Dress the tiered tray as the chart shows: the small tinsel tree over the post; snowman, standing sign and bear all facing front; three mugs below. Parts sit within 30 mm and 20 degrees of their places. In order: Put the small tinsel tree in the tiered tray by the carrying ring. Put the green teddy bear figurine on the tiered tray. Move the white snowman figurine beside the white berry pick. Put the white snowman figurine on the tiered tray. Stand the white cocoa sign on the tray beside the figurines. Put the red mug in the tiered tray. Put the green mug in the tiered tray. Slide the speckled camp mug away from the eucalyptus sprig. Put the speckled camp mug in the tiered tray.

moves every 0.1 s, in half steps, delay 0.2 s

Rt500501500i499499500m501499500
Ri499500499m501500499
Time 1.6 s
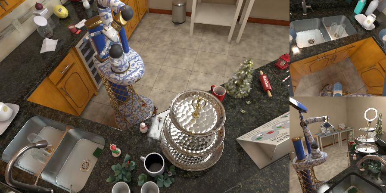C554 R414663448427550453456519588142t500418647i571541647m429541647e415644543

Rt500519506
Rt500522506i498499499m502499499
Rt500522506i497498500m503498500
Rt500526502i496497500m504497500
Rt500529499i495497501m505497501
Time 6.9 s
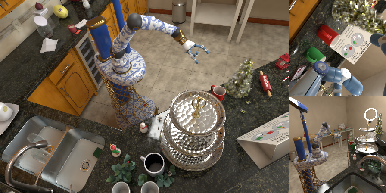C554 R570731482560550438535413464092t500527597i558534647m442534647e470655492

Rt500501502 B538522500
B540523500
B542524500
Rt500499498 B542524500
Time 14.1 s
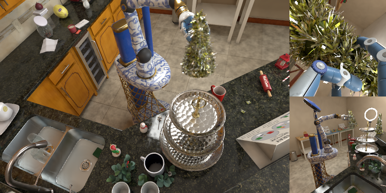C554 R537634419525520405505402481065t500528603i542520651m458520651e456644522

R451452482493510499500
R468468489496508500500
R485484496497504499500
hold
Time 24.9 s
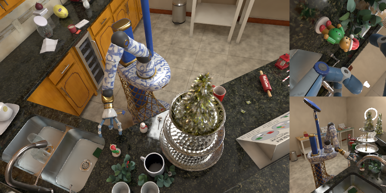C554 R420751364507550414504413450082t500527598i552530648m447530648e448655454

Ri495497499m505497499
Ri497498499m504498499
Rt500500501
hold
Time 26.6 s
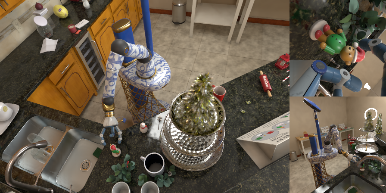C554 R421759351507550414504414450068t500528602i542524647m458524647e446664443

R504506489
hold
R500500500
hold
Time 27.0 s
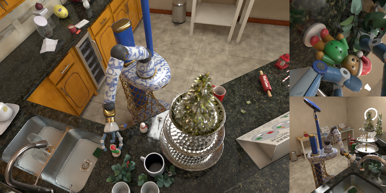C554 R422762346507550414504413450068t500528602i542524647m458524647e446666441

Ri493496500m507496500
Ri497498502m503498502
Ri497498502m503498502
Ri497498502m503498502
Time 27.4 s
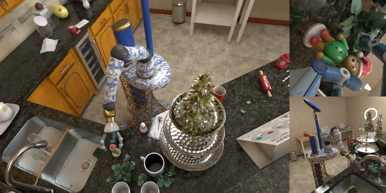C554 R421762346507550414504413450063t500528602i539522647m461522647e446666441

hold
Ri496498501m504498501
Ri496498501m504498501
Ri495498501m504498501
Ri495497500m505497500
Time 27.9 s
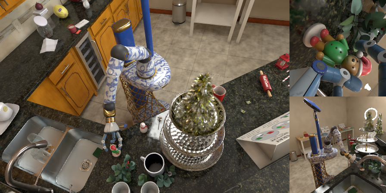C554 R421762346507550414504413450058t500528602i536520649m464521649e446666441

Ri494497500m506497500
Ri494496500m506497500
Ri494497500m506497500
Ri494496500m506497500
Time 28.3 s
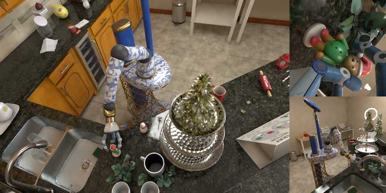C554 R421762346507550414504413450049t500528602i530518650m470518650e446666441

Ri494496499m506496499
Ri494496499m506496499
Ri493496499m506496499
Ri493497498m506497499
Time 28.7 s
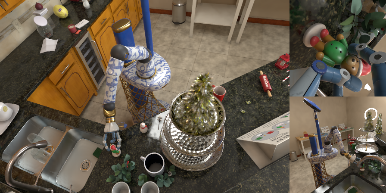C554 R421762346507550414504413450039t500528602i523513650m476514649e446666441

Ri493496498m506497499
R498494501i492496497m506496498
R498474501
R504452500500496500500m506498498
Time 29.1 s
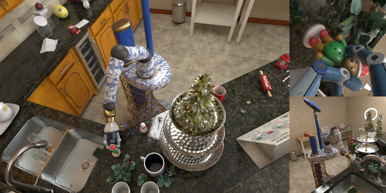C554 R422762346507550414504413450033t500528602i520511649m480511649e446666441

R519426502497488499500m506501499
R536410500495476498500i494500499
R558404500495460498500
R573402500493450499500
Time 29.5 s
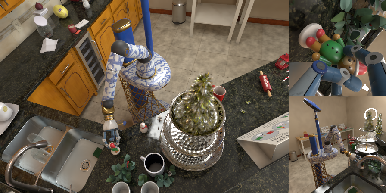C554 R424750346512549414507413452030t500528602i518508648m481509649e448659448

R580404499492444497500
R580404500493442495500
R580404500495442494500
R580404500495442494500
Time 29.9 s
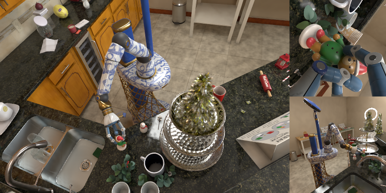C554 R441728346544544422522410462031t500528602i518508649m481509649e449655452

R581404498494444492500
R579406497494446492500
R571418499494450492500
R559432498496460493500
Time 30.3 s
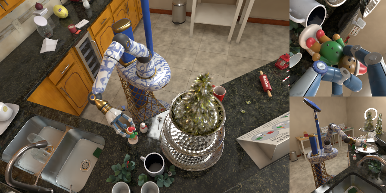C554 R460707346574539445531408476030t500528602i518508649m481509649e449658448

R541452498497472495500
R527470500497482495500
R512484501498490496500
hold
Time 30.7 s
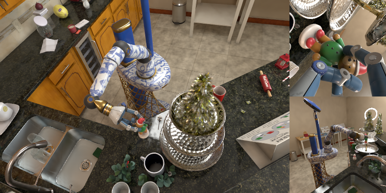C554 R471694346587536465533407487030t500528602i518508649m481509649e448664442

hold
R521498503499498494500
R543498506501494488500
R563496509501490484500
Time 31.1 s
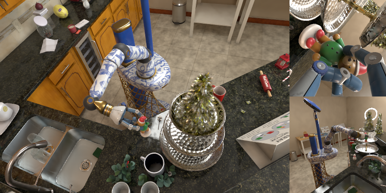C554 R472693346588534467532406488030t500528602i518508649m481509649e448664441

R574498510501488479500
R576506514498490479500
R570514515496496478500
R563520514497500479500
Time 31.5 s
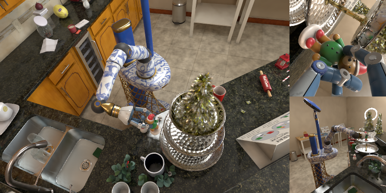C554 R487693348594522474520403490030t500528602i518508649m481509649e451664441

R554528511497500486500
R544536507498498496500
R535542503500500504500
R531542500503500510500
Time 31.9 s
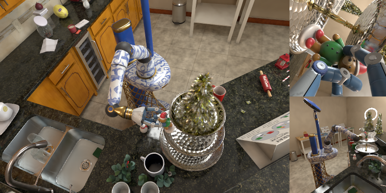C554 R500698350596509475508401493030t500528602i518508649m481509649e454663441

R529536499505500515500
R527520496505500524500
R525502492507500532500
R522496491507500532500
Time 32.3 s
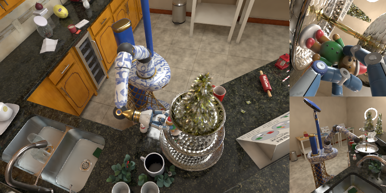C554 R507707350595518475516402490030t500528602i518508649m481509649e457663440

R518496491507502528500
R511506495504502518500
R504512500502500508500
R500510500
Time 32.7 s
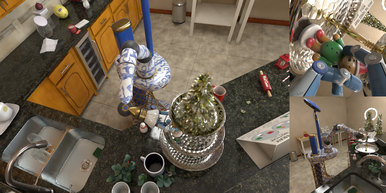C554 R512707348589540477537408485030t500528602i518508649m481509649e463661441

hold
hold
hold
Ri504502500m496503500
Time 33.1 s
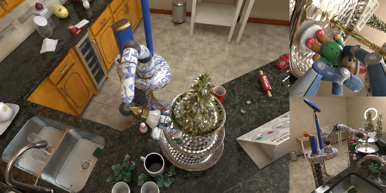C554 R512709348588541477539409485030t500528602i518508649m481509649e463661441

Ri505503500m495503500
hold
Ri505503500m494503500
Ri506504501m493504501
Ri505503500m495504500
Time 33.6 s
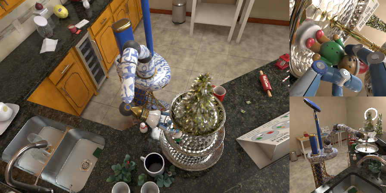C554 R512709348588541477539409485037t500528602i522511649m476512649e463661441

Ri503503499m497503499
Ri503503499m497503499
Ri504503499m497503499
Ri505504500m495503500
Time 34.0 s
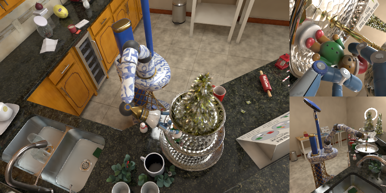C554 R512709348588541477539409485045t500528602i527514649m471516649e463661441

Ri505504500m495503500
Ri505504499m495503499
R496500502i505503499
R482498504i505503499m496503499
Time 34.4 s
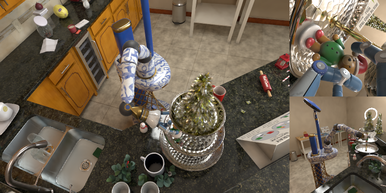C554 R512709348588541477539409485053t500528602i532518648m466519649e463661441

R464492509i505503499m496503499
R446488513i506504499m495503499
R435486517i505503499m496503499
R427482518
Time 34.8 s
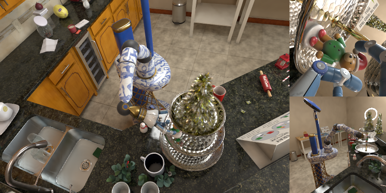C554 R506708350588541477539409485061t500528602i538521647m462522647e461660442

R427480518i502501500
R440484514m499500500
R461490511
R480496505
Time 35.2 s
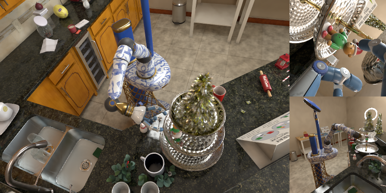C554 R489704354588541476539409485067t500528602i542524646m458524647e456659445

hold
hold
hold
B499502500
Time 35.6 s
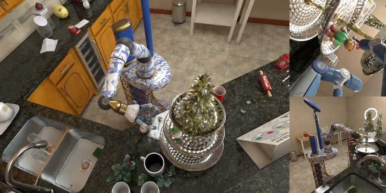C554 R487703355588541477539409485067t500528602i542524646m458524647e455659445

R500498500 B495507500
B490515500
B486523500
B482528500
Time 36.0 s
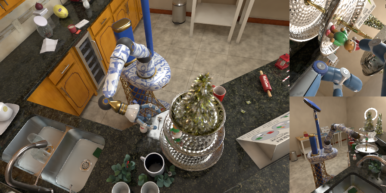C554 R488703357588541477539409485067t500528602i542524646m458524647e456659449

B479532500
B477536500
B477537500
B477536500
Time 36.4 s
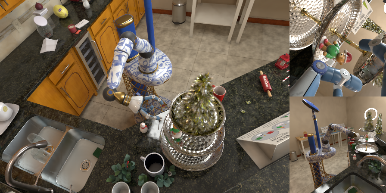C554 R492703372588541477539409485067t500528602i542524646m458524647e461659465

B479533500
B482528500
B485523500
B490515500
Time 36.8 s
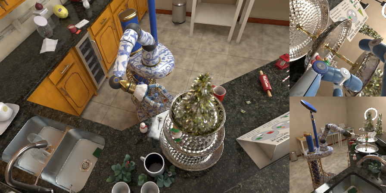C554 R498703389588541477539409485067t500528602i542524646m458524647e466659481

B496507500
hold
hold
hold
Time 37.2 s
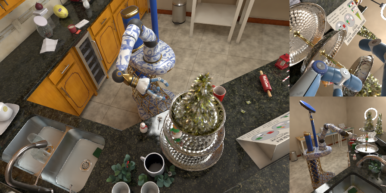C554 R500703395588541477539409485067t500528602i542524646m458524647e467659485

hold
hold
hold
hold
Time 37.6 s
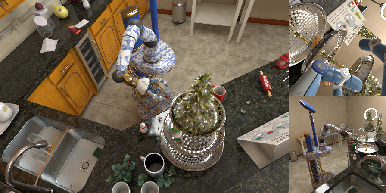C554 R500703395588541477539409485067t500528602i542524646m458524647e467659485

R498506501500508500500
R494512501501516502500
R490518503502526504500
R487526502501536506500
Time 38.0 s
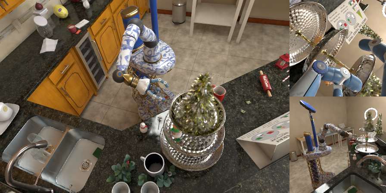C554 R499705395586542472538409482067t500528602i542524646m458524647e468657487

R486536503502548508500
R483542502504556507500
R483544502504560507500
R482546500504562509500
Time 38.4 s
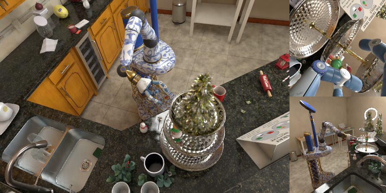C554 R495712394570545445533411468067t500528602i542524647m458524647e473649499

R482548500506564508500
R483546497508564507500
R485542496507558505500
R487540497507554505500
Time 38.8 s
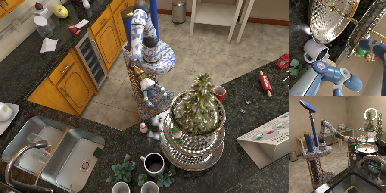C554 R490723393536551422518414452067t500528602i542524647m458524647e479645508

R488536499506548504500e550500498
R491530500506540504500e561504492
R494524496505534502500e568508489
R491524495505532502500e589516485
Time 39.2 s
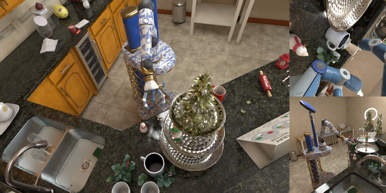C554 R487731394507556417502417444067t500528602i542524647m458524647e488645508

R490528494505536502500e625530483
R491530491504546503500e652552483
R490530489504552503500e652568483
R488532490504556503500
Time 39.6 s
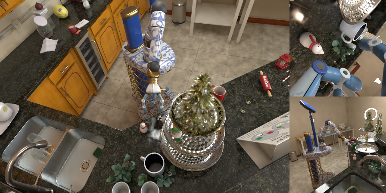C554 R483739393484560422486420441067t500528602i542524647m458524647e511651504

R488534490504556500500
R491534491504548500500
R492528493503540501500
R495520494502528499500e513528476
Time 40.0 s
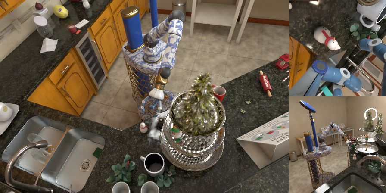C554 R479746393456564437463423448067t500528602i542524647m458524647e531665498

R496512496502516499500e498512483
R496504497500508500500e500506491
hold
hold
